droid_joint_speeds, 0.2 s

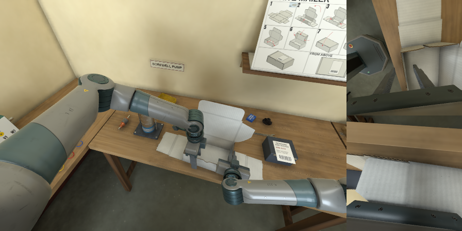R joints 51 38 -106 114 -21 -93 113, 595 -222 38, 89 -20 -41, 22 97 0, 2. L joints 81 13 -110 98 79 -62 -15, 522 -43 56, -3 -14 -99, 98 -22 0, 63. Torso joints 781. Base. Camera 135 11 729, 70 10 -71, 15 -99 0

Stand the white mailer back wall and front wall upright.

[0.00, 0.00, 0.00, 0.00, 0.00, 0.00, 0.00, 1.00, 0.12, 0.06, 0.05, 0.12, 0.09, -0.07, 0.02, 0.50, 0.001, 0.000, 0.000, 0.00]
